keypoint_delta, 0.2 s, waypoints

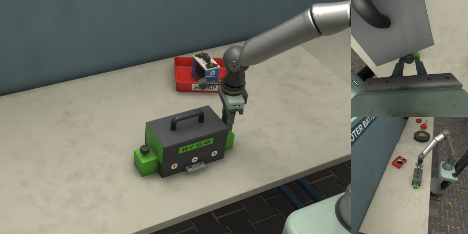R 218 993 1218, 0 100 0, -17 0 98, 30. Camera 1918, 4 63 78, 100 -6 0

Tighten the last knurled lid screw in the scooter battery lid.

R498502502523500511477500489
